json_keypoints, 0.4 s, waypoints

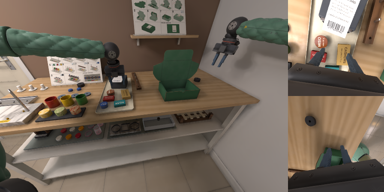R 891 -331 1043, -4 12 -99, -69 -72 -6, 29. L 686 310 940, 19 7 -98, 34 -94 0, 70. Base. Camera 148 18 1237, 81 17 -57, 20 -98 0
{"right": {"points": [895.0, -345.8, 1162.5, 907.5, -313.8, 1045.0, 873.9, -348.9, 1041.9]}, "left": {"points": [663.0, 301.8, 1057.9, 701.4, 267.6, 940.6, 671.4, 351.9, 940.3]}, "base": [0.0, 0.0, 0.000]}

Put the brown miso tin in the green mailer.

{"right": {"points": [895.4, -343.6, 1162.0, 908.1, -312.0, 1044.3, 874.6, -347.2, 1041.3]}, "left": {"points": [666.9, 369.5, 1037.9, 697.4, 333.1, 918.9, 667.5, 417.5, 919.1]}, "base": [0.1, 0.0, 0.000]}
